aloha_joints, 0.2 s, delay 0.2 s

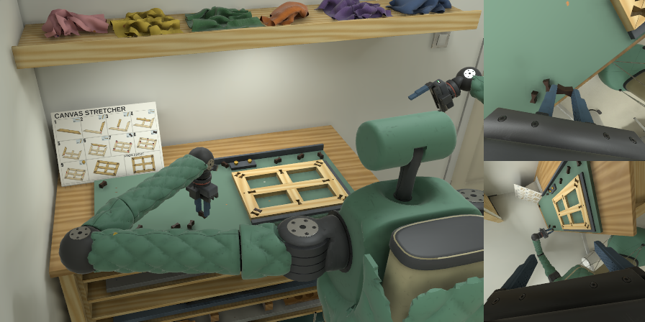R joints 79 83 -63 109 -34 75 -147, 631 -419 360, 3 86 -50, -10 -50 -86, 110. L joints 86 79 -88 129 88 -89 -5, 562 408 104, 0 1 -100, -82 -57 0, 29. Torso joints 582. Base. Camera -743 615 1168, 81 -22 -55, -25 -97 0
[1.501, 1.381, -1.532, 2.258, 1.535, -1.558, -0.092, 0.26, 1.386, 1.450, -1.103, 1.900, -0.595, 1.309, -2.560, 1.00, 0.582, 0.000, 0.000, 0.000]

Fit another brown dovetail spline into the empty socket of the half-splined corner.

[1.517, 1.194, -1.543, 2.300, 1.537, -1.564, 0.265, 0.16, 1.389, 1.450, -1.102, 1.900, -0.593, 1.311, -2.557, 1.00, 0.581, 0.000, 0.000, 0.000]
